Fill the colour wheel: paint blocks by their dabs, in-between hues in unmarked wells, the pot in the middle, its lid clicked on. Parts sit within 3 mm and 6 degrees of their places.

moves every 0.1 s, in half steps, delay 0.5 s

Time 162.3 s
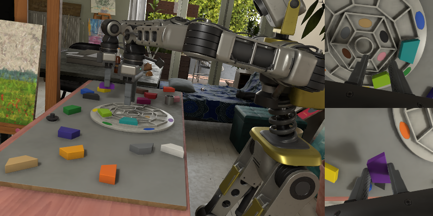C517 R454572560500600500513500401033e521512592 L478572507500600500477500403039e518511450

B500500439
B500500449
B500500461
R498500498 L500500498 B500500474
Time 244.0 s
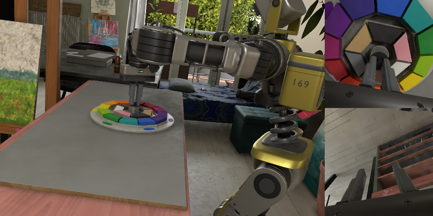C517 R566572615500600500477500403051e635516636 L482574509500600500410500456012e495516438

hold
L500504500500500500513
hold
hold
hold
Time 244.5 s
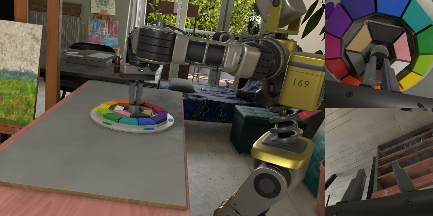C517 R566572615500600500477500403051e635516636 L482574509500600500410500456012e495517438

L500496500
L500476500
L502456496500500500535e504478498
L504460479
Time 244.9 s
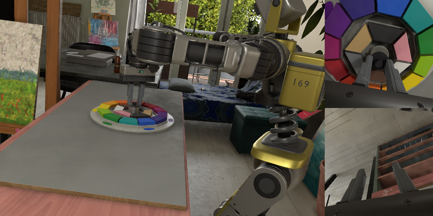C517 R566572615500600500477500403051e635516636 L482575509500600500410500456025e495517438

L507472459
L513474434
L516466416
L517462405
L518464407
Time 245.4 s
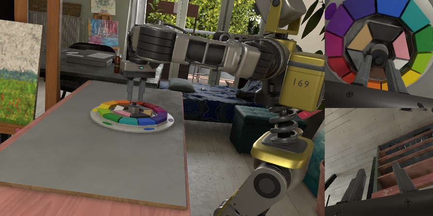C517 R566572615500600500477500403051e635516636 L482569508500600500410500456057e496514436

L514472428
L509482453
L503490477
hold
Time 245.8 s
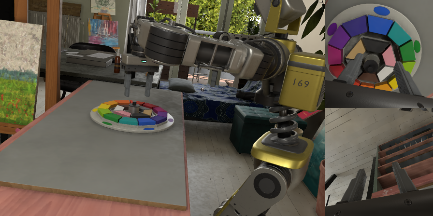C517 R566572615500600500477500403051e635516636 L485563493500600500410500456060e505516422

hold
hold
hold
hold
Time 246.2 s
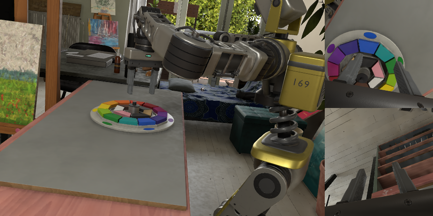C517 R566572615500600500477500403051e635516636 L488557480500600500410500456060e513518414

hold
hold
hold
hold
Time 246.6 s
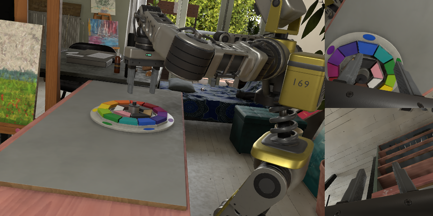C517 R566572615500600500477500403051e635516636 L488557480500600500410500456060e513518414

hold
hold
hold
hold
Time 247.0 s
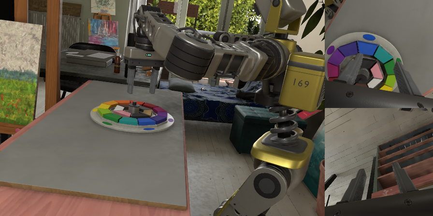C517 R566572615500600500477500403051e635516636 L488557480500600500410500456060e513518414

done
